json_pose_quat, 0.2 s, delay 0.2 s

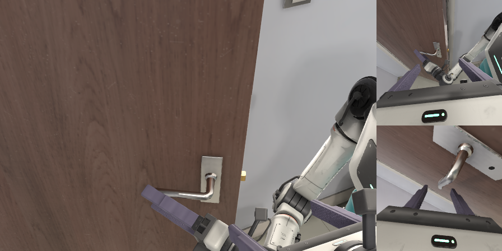R 525 -145 1013, 74 -67 9, -18 -32 -93, 76. L 345 29 1158, 18 -79 -59, -98 -21 -3, 128. Camera 525 364 1696, -10 -72 -69, -99 14 0
{"right": {"position": [0.525, -0.145, 1.013], "rotation": [0.169, -0.382, 0.558, -0.717], "gripper": 0.076}, "left": {"position": [0.345, 0.029, 1.158], "rotation": [0.275, 0.689, -0.566, 0.360], "gripper": 0.128}}

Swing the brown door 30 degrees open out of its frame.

{"right": {"position": [0.550, -0.086, 0.988], "rotation": [0.170, -0.382, 0.557, -0.717], "gripper": 0.128}, "left": {"position": [0.346, 0.029, 1.158]}}
